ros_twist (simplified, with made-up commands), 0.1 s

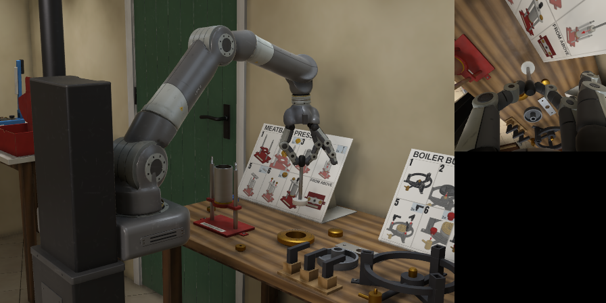R 731 119 222, 3 -2 -100, 83 -56 4, 15, tips 0 -21 175, 30 104 173, 0 17 178, -30 95 176. Base. Camera -641 -1217 654, 61 76 -21, 78 -62 0

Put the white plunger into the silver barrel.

twist: {linear: {x: -0.018, y: 0.012, z: 0.022}, angular: {x: 0.00, y: 0.00, z: 0.09}}
gripper: {position: 0.000}
thumb: {thumb_x: 0.000, thumb_y: 0.000, thumb_z: 0.000}
index: {index_x: 0.000, index_y: 0.000, index_z: 0.000}
middle: {middle_x: 0.000, middle_y: 0.000, middle_z: 0.000}
ring: {ring_x: 0.000, ring_y: 0.000, ring_z: 0.000}
cmd_vel: {linear: {x: 0.000, y: 0.000}, angular: {z: 0.00}}
